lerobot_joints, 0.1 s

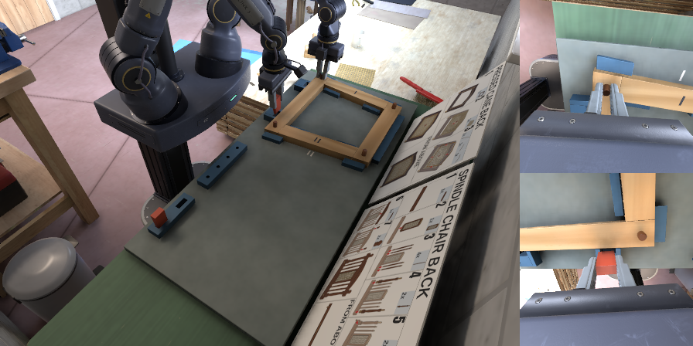R joints -64 50 -24 110 17 33 32, 319 95 96, 0 13 -99, 0 -99 -13, 29. L joints 31 24 6 119 -39 34 -84, 351 357 62, 0 0 -100, 100 0 0, 12. Torso joints 528. Base. Camera 752 -663 719, -37 56 -74, 84 54 0
{"right_j1.pos": -64.2, "right_j2.pos": 49.5, "right_j3.pos": -23.5, "right_j4.pos": 110.2, "right_j5.pos": 16.6, "right_j6.pos": 33.4, "right_j7.pos": 32.2, "right_grip.pos": 26, "left_j1.pos": 31.3, "left_j2.pos": 23.9, "left_j3.pos": 6.1, "left_j4.pos": 119.3, "left_j5.pos": -38.5, "left_j6.pos": 34.1, "left_j7.pos": -84.1, "left_grip.pos": 11, "t1.pos": 527.7, "forward.pos": 0.0, "left.pos": 0.0, "turn_left.pos": 0.0}

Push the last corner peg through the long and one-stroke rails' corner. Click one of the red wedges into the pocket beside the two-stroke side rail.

{"right_j1.pos": -63.9, "right_j2.pos": 50.0, "right_j3.pos": -23.3, "right_j4.pos": 110.2, "right_j5.pos": 16.8, "right_j6.pos": 32.8, "right_j7.pos": 32.0, "right_grip.pos": 0, "left_j1.pos": 31.4, "left_j2.pos": 23.9, "left_j3.pos": 6.1, "left_j4.pos": 119.3, "left_j5.pos": -38.6, "left_j6.pos": 34.0, "left_j7.pos": -84.1, "left_grip.pos": 0, "t1.pos": 527.7, "forward.pos": 0.0, "left.pos": 0.0, "turn_left.pos": 0.0}
